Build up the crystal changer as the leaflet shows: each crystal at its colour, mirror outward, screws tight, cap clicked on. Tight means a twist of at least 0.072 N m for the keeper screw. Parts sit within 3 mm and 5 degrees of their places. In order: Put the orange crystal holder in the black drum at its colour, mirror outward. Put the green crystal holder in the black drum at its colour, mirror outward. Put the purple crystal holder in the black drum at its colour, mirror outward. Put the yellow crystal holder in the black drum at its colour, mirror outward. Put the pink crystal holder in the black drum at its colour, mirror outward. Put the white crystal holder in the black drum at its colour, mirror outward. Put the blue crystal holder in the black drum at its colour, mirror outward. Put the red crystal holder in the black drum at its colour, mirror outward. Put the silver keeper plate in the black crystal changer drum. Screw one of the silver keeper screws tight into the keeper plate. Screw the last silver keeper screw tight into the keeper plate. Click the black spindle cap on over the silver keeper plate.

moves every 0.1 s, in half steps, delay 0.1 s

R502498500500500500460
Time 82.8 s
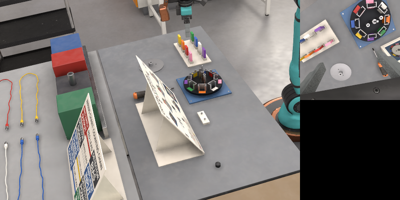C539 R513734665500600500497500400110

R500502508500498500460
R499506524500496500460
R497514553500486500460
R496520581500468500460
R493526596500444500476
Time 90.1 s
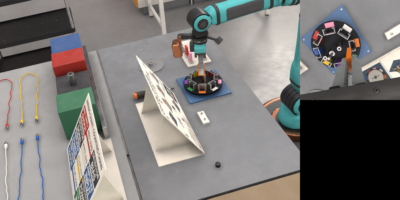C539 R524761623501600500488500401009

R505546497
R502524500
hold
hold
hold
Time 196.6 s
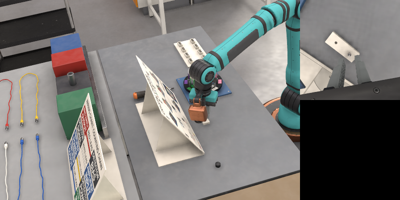C539 R522790573500600500593500464022

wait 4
R502496502
hold
hold
R504508503
R504518503
R504524503
R502520502
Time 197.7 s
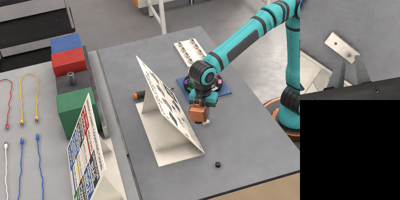C539 R522792573500600500593500464022

R502512502
R502504502500500500478
hold
hold
hold
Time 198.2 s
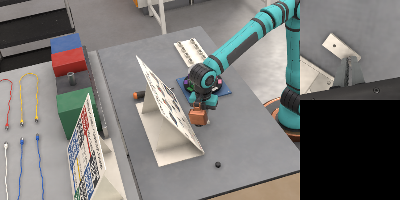C539 R522795573500600500593500464008

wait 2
R502480502
R502460502
R503428507500494500500
R504406511500484500500
R504396521500470500500
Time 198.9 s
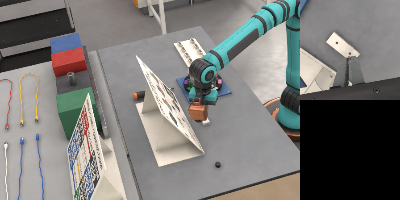C539 R522787574500600500594500466008

R506398532500456500500
R507410544500448500500
R509422555500442500500
R510438569500440500500
R512452582500438500500
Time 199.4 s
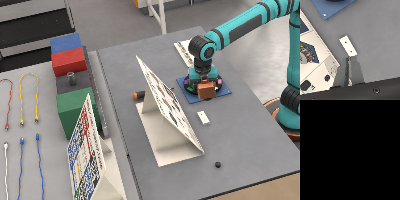C539 R523766583500600500600500503008

R515468597500434500500
R515482607502430500500
R516490624502422500500
R517494634502420500500
R519500637502430500500
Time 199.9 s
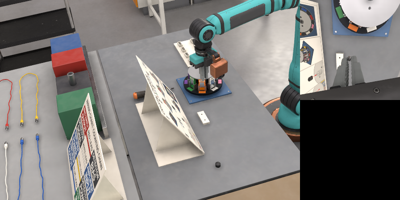C539 R526761606500600499583501556008

R519506628502448500500
R516520603502470500500
R510532573
R506538540
R503534517
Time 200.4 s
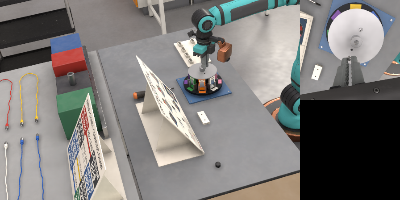C539 R529765630500600499562501579008

R504520503
R502508500
hold
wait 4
R502498498
hold
